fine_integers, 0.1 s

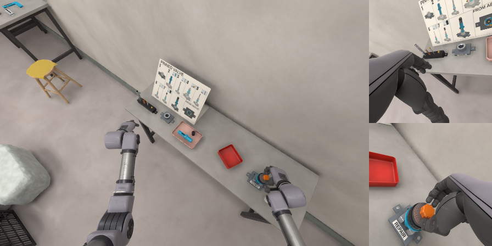R 331 -451 138, -1 1 -100, 96 -29 -1, 35, tips 15 22 124, 23 72 125, 5 72 125, -11 40 66, -27 38 60. L 571 262 217, 0 0 -100, -100 0 0, 96, tips 15 12 123, 26 -105 124, 5 -106 125, -16 -106 122, -40 -102 103. Base. Camera 223 -2 1034, 45 -2 -89, -4 -100 0
33075,-45088,13751,-25132,-18580,-9,3486,1469,2189,12411,2273,7190,12480,500,7159,12535,-1133,4030,6572,-2704,3761,5958,57106,26167,21677,22216,-22212,6,9600,1503,1196,12309,2592,-10542,12444,500,-10618,12530,-1612,-10633,12168,-3972,-10202,10319,0,0,0

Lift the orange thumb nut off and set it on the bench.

33164,-45106,13703,-28774,-12621,42,3483,1467,2157,12411,2263,7180,12479,500,7181,12536,-1153,4047,6565,-2706,3761,5967,57105,26184,21678,22216,-22211,3,9600,1500,1195,12310,2592,-10540,12445,500,-10616,12531,-1612,-10633,12168,-3972,-10201,10319,-3,-18,-2
